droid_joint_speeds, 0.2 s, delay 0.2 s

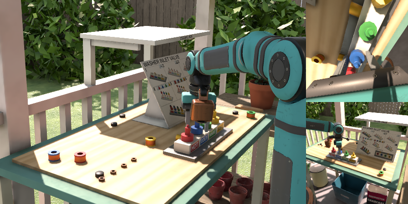R joints 16 -2 106 0 76 -167, 605 -160 75, 0 0 -100, -49 -87 0, 52. Base. Camera -384 609 517, 83 -49 -27, -51 -86 2

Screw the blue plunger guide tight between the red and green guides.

[0.00, -0.01, 0.02, 0.00, -0.04, -0.02, 0.65, 0.000, 0.000, 0.00]
